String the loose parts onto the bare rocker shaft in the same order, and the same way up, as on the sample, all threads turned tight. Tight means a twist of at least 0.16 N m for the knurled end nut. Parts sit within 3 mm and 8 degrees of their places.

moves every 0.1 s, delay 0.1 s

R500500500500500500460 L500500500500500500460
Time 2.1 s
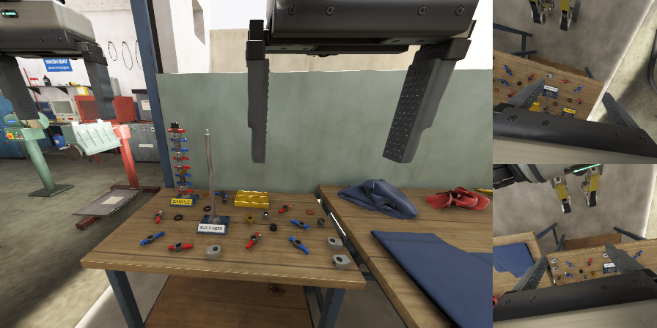C520 R521513284500600500400500501110e584477257 L436506316500600500400500501110e408483257 E500520

R501500500499502500460 L500501500499497500460
R501500500498506500468 L500502499499494500471
R504499501497511500500 L500504497498489500500
R508498501496515500500 L499506495497484500500
R511498501495517501500 L498507494497482499500
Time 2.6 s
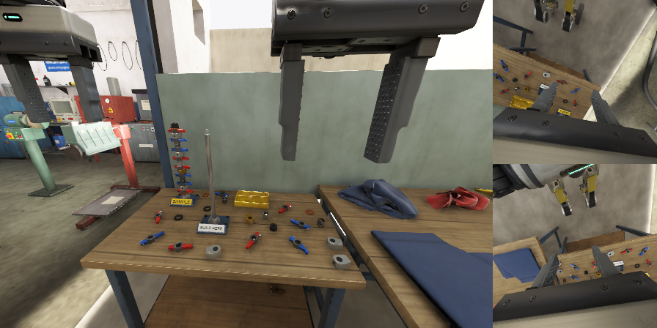C520 R522512284500600496401500513063e584477257 L436508315500600498401500488063e408483257 E500520

R512498502495518502500e508501494 L498508494497482499500
R513498502495518502500 L498509493497482499500
R514497502496518502500e512506500 L498509493498482499500e490506497
R514497502496518502500e514509503 L498509493498482499500e488508498
R514498503495518502500e514507500 L498509494497482499500e491505496
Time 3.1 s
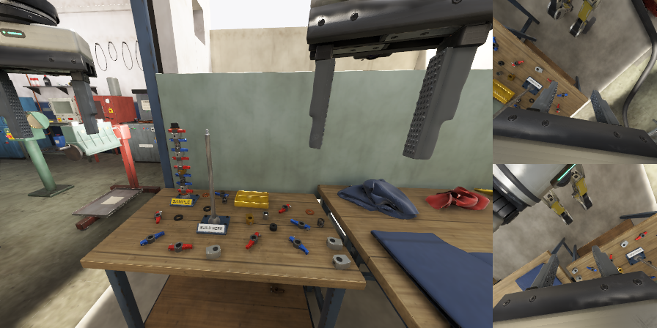C520 R529511285493599488411499546063e589479255 L435512311503600494411500455063e405484254 E500520

R515498502495517503500e513505495 L498507493497482498500
R515497502496517503500e514506495 L498507493497482498500
R515497502497518503500e516511500 L498506493497481498500
R515498503496518503500 L498506494497481497500
R515498503496517504500 L499504494498482497500
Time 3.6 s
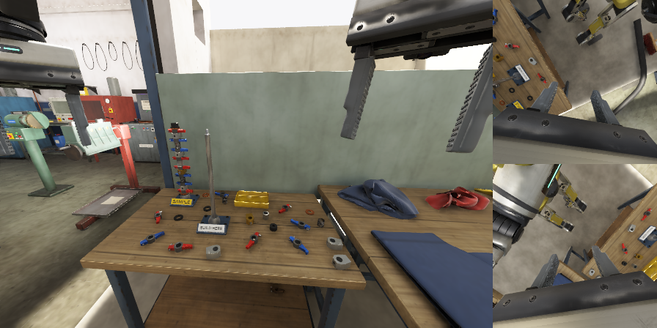C520 R537510286483597484432500573063e598483254 L434516307510599490432500427063e401486251 E500520

R514497503497517504500e517511497 L498503494498483497500
R514498502498518504500e517513497 L499502494498483496500
R515498503498518504500e517513495 L499501495497482495500
R515497503498518504500e517514496 L499499495497482495500
R514497503498518505500e516514495 L499497495498483495500
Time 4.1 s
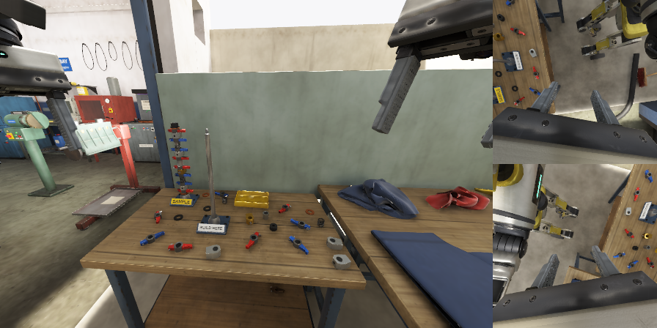C520 R545508288470595487460500592063e607490252 L433518304521597491461500408063e397488246 E500520

R515498503498517505500e516515494 L500496495499483494500
R515498502499517505500e515516495 L500495495499482494500
R515498503499518505500e515517496 L500494495499483494500
R515498503499518505500e514517495 L500494496499483493500
R515498503500517505500e513515493 L499493496500483493500
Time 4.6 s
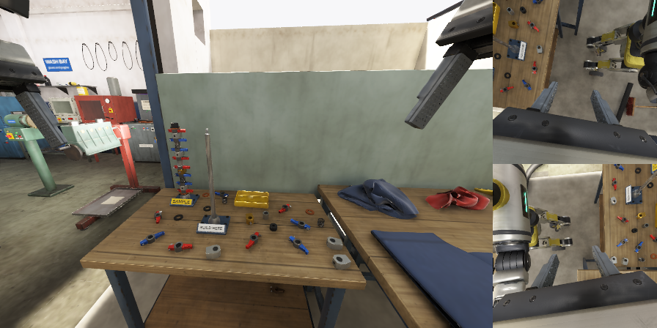C520 R553507289458591497493500600063e615499249 L433515302534594498493500400063e394489240 E500520

R515497503500517505500e513516493 L499492495500483493500
R516497503501518505500e512516493 L499491495501483493500
R517498503501518505500e511516492 L499491496501483493500
R517497502501517505500e510516493 L498491496502483493500
R516497502501517504500e509515494 L498491495502483494500
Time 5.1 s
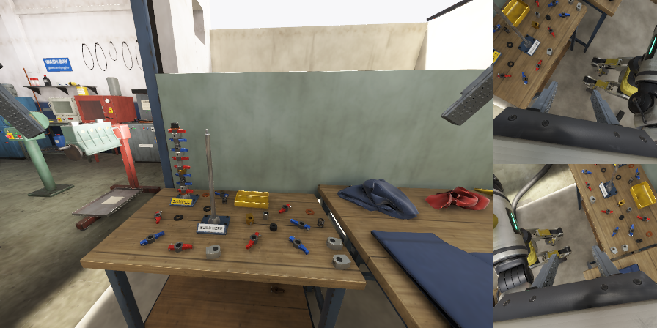C520 R562506291451586513527500596063e622508245 L432510299545588512526500403063e390493231 E500520

R516498503502518504500e508515495 L497491495502483494500
R517498503502518504500 L497492495503483494500
R516498502502518504500 L497493495503482495500
R515498502503517504500 L496493495503482495500
R514497502504517504500e505513495 L496493494504483495500
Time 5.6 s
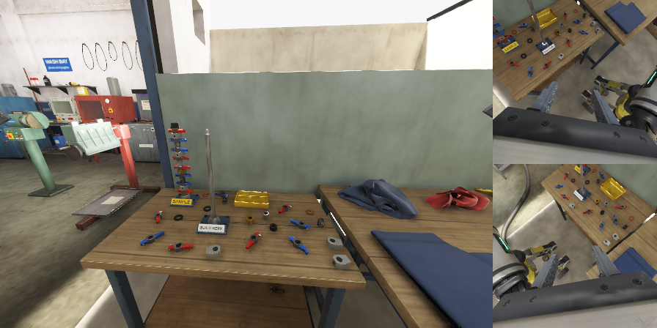C520 R571505292453581533558500582063e626516241 L430506297547582532556500417063e387498221 E500520

R513498502503517504500e504512497 L496494495504483496500
R509499502502514503500e503508498 L497496496503486497500
R505499501502510502500e502505498 L498498497502490498500
R502500500502506501500 L499500498501494499500
hold
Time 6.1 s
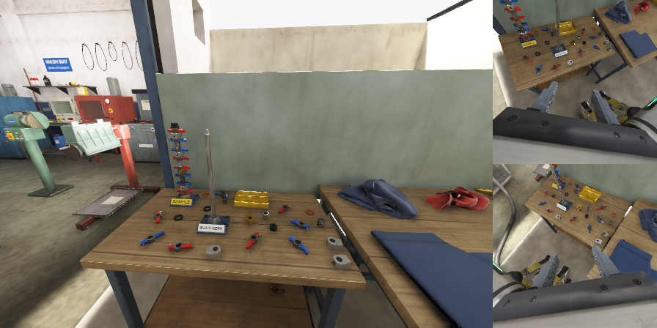C520 R576504293459577549577500564063e629521239 L429504294542577548575499434063e386502211 E500520

R500500500500500500500
hold
hold
E500510
E500534
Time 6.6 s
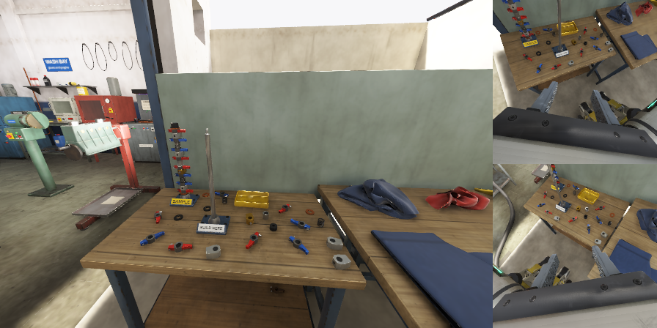C520 R576504293459576550577500564063e629521238 L429504294542577549576500435063e386502211 E500520

E500562
E500579
E500573
E500548
hold
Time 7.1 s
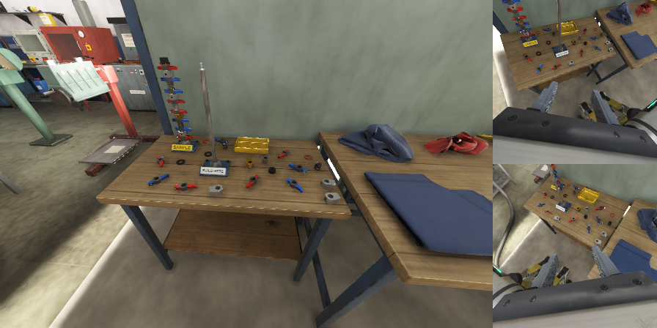C538 R576496294459577549577500564063e629514240 L429496295542577549576500435063e386494212 E500539

hold
hold
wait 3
B500500501
B500500508
B500500520
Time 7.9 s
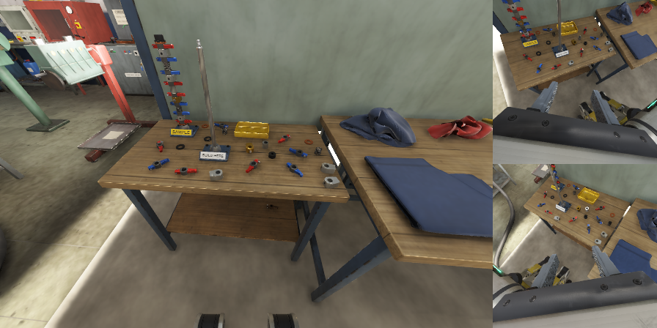C541 R576495295459577549577500564063e629513240 L429495296542577549576500435063e386493212 E500542

B500500534
R499500501 L499500500 B500500546
L499499499 B500500556
B500500564
B500500570
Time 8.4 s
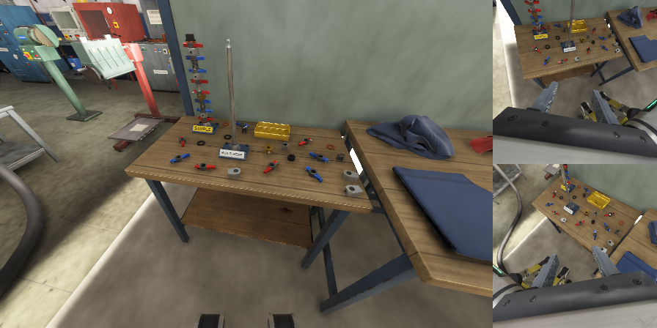C541 R576495295459577549577500564063e629513240 L428495296542577549576500435063e386493212 E500542

B500500573
R499500500 B500500573
B500500571
B500500567
B500500559
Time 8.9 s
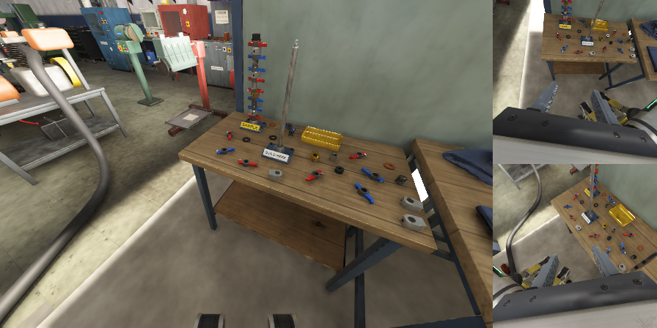C541 R576495295459577549577500564063e629513241 L428495296542577549576500435063e386494212 E500542

B500500550
R501500500 B500500539
B500500526
R501500499 B500500512
L501500501 B504500502
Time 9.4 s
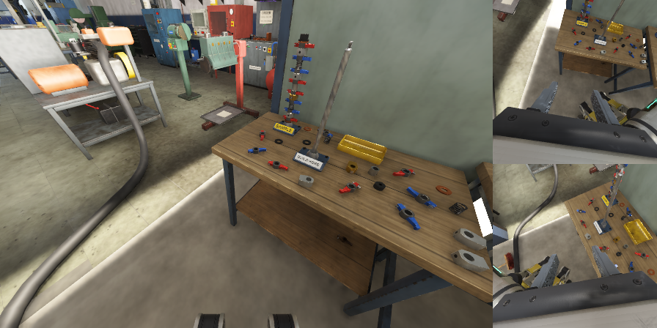C541 R576495295459577549577500564063e629513241 L428495296542577549576500435063e386494212 E500542

B512500499
B523500500
R500500502 B535500500
B545500500
B552500500
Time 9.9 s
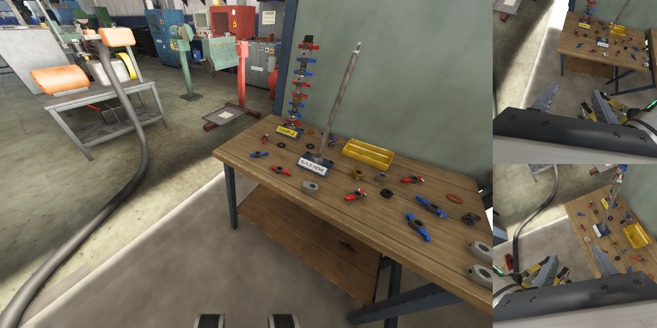C541 R576495295459576550577500564063e629513241 L429495296542577549576500435063e386493213 E500542

L500501501 B558500500
B562500500
B565500500
B566500500
B564500500
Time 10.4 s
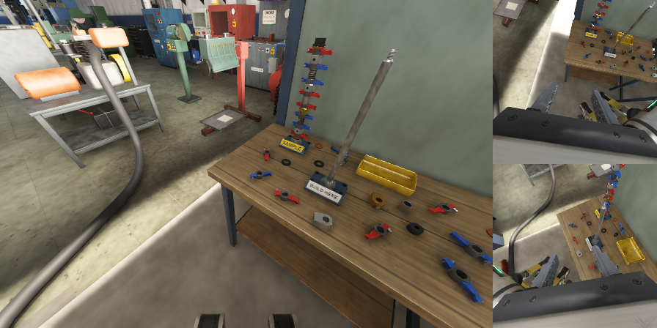C541 R576495295459576550577500564063e629513240 L429495296542577549576500435063e386493212 E500542

B560500500
B555500500
B549500500
B541500499
B531500499
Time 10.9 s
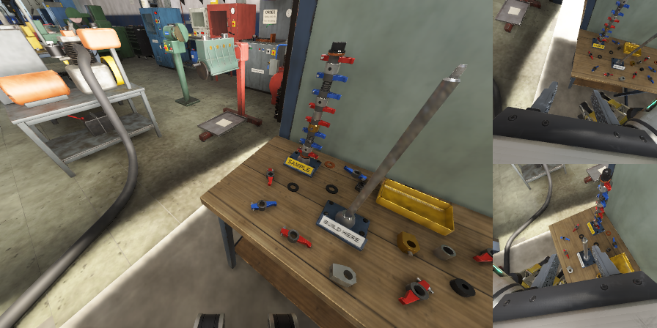C541 R576495295459577549577500564063e629513240 L429495296542577549576499435063e386493212 E500542

B519500500
B508500500
B501500494
B500500482
R501500500 B500500466
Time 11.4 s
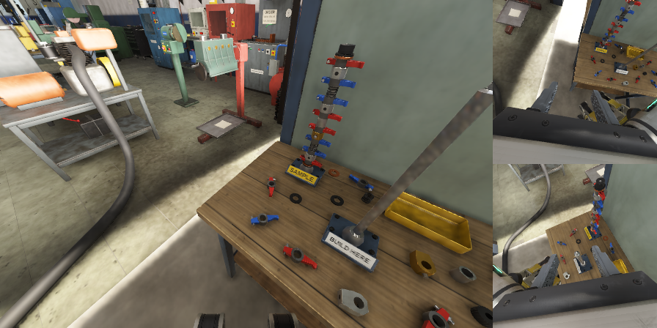C541 R576495295459577549577500564063e629513240 L429495296542577549576499435063e386493212 E500542

L501500502 B500500452
R501500499 B500500442
B501500435
B501500430
B500500430
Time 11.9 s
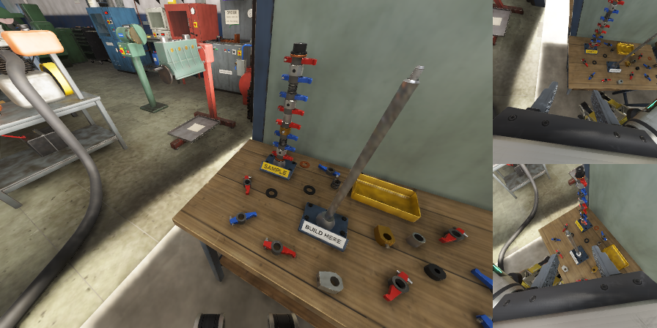C541 R576495295459576550577500564063e629513240 L429495296542577549576500435063e387493213 E500542

B500500434
B500500442
B500500452
B500500465
B500500479
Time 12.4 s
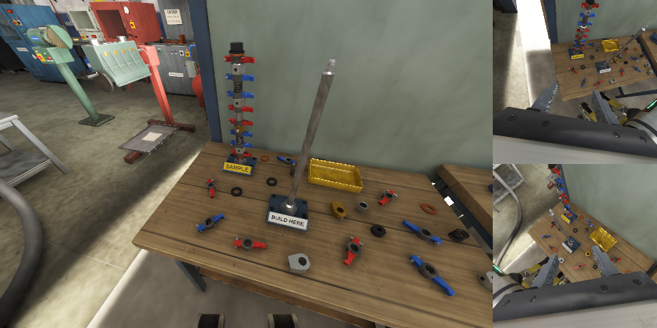C541 R576495295459576550577500564063e629513240 L429495296542577549576500435063e387493213 E500542

hold
R499500501 L499500499
hold
hold
hold
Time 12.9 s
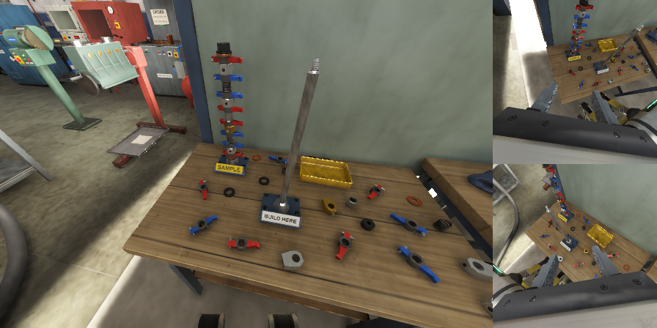C541 R576495295459576550577500564063e629513240 L429495296542577549576500435063e386493212 E500542

L501507501501504500500
L501517503502508499500
L502532507503512497500
L504544510503515497500
L505550512503515497500
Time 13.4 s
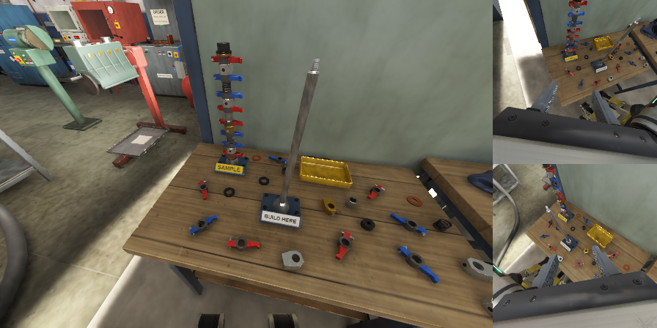C541 R576495295459576549577500564063e629513241 L429503297549575546569500427063e381501215 E500542

L507551512502515496500
L510550512502515496500e490531513
L512550513502514497500e496515509
L514549513502514498500e496514513
L516549514501514498500
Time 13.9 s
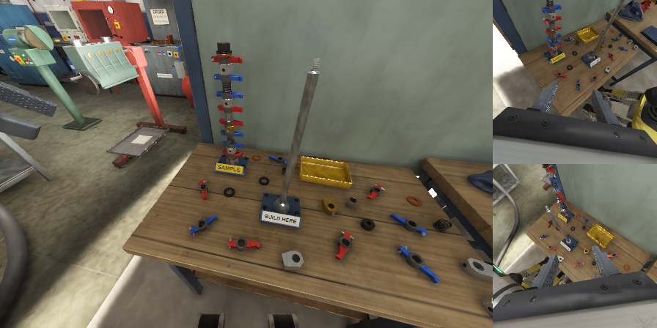C541 R576495295459576549577500564063e629513240 L434530304565569533545500411063e374520224 E500542

L519547515501515498500
L522545516500515498500
L526543517500514498500
L528541518500514499500
L530538520500515500500
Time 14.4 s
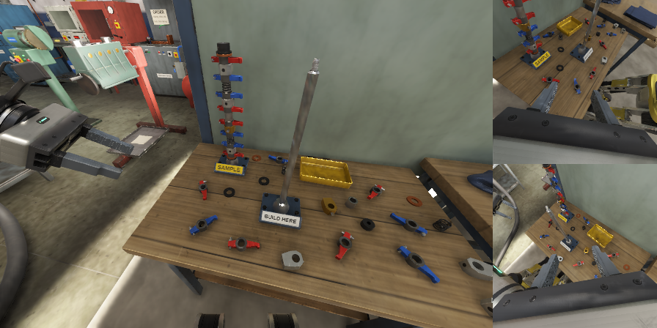C541 R576495295459577550577500564063e629513240 L446556313574565514518500402063e373537243 E500542

L531536521500515500500
L533535521500515500500
L533533522501515500500
L534532523501515500500
L534532523500515500500
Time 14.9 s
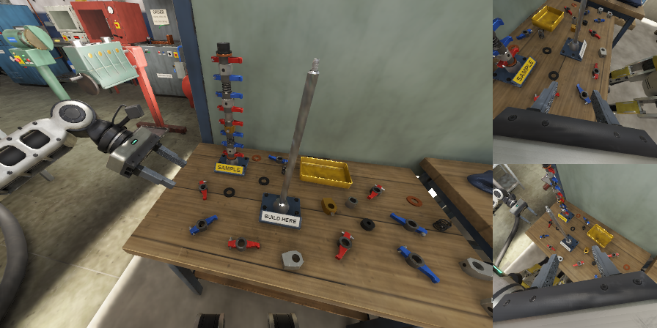C541 R576495295459577550577500564063e629513240 L463576324576565491489500401063e387559268 E500542

L535532522500514500500
L535533521501514500500
L534533518501513500500
L532532515500511500500
L524527510500508500500
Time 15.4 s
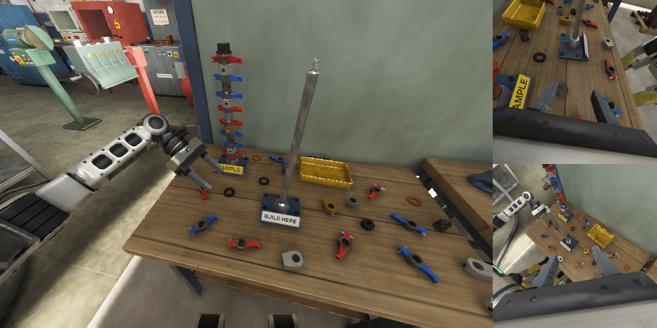C541 R576495295459577550577500564063e629513240 L482594335570565471461500408063e411567288 E500542

L516519505500505500500
L507509502
hold
hold
L500500500
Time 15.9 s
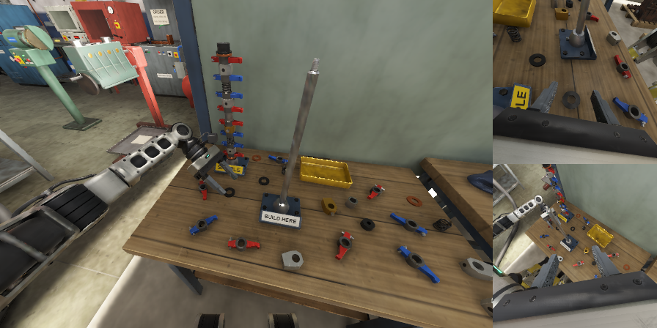C541 R576495295459577550577500564063e629513240 L490603338568564464453500412063e422568293 E500542

L500502500
L500509500
L501517500
L501519499
L500517499
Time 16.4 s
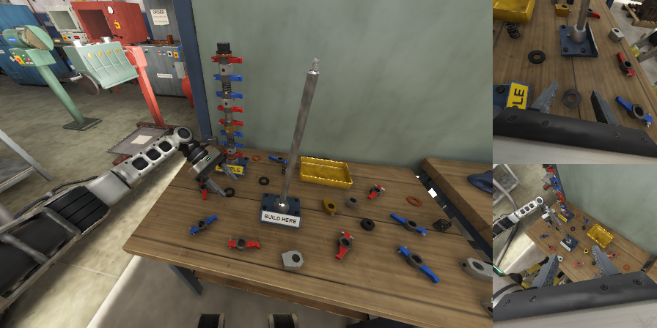C541 R576495295459577549577500564063e629513240 L490607338568564464454500411063e423570292 E500542

L500510500
hold
hold
L500502500500500500460
L500502500500500500460
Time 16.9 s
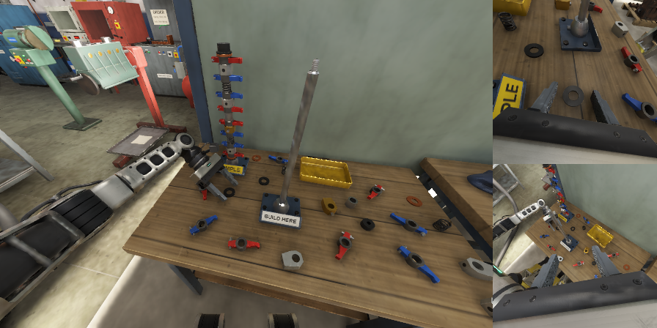C541 R576495295459576550577500564063e629513241 L490611338568564464454500411063e424571292 E500542

L500502500500500500460
L501502500500500500461
L501500500
L501491500
L501478500
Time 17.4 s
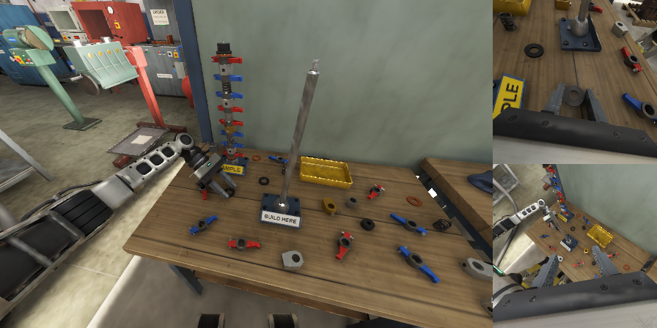C541 R576495295459577549577500564063e629513240 L490611338568564464454500411038e424571292 E500542

L501462500e490486505
L502453499
L504449498
L506448498
L508449497500499500500
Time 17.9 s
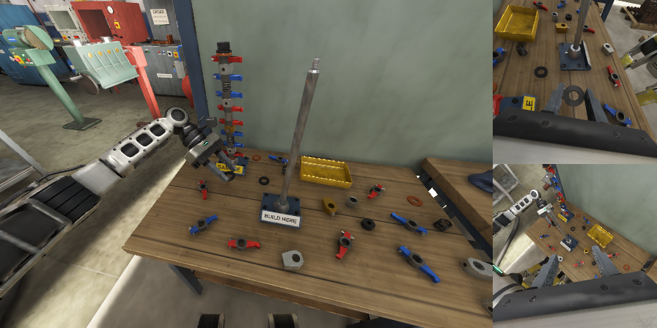C541 R576495295459576549577500564063e629512241 L492588337568564465454500411038e420564294 E500542

L511450496
L513450495
L514450495
L514451495
L515451494499499500500e509474510
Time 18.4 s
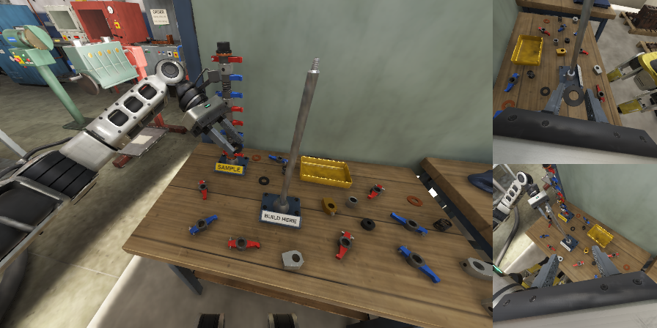C541 R576495295459577549577500564063e629512241 L498560335568564465455500411038e422554299 E500542

L515451494
L515452494
L515452494
L516451494501499500500
L516451494
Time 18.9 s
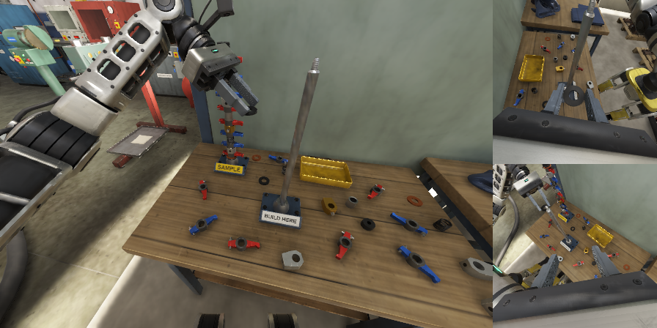C541 R576495295459577549577500564063e629512240 L506533332568564466456500410038e429539304 E500542

L517452494
L522455492
L528461489500499500500
L535474486
L538488484
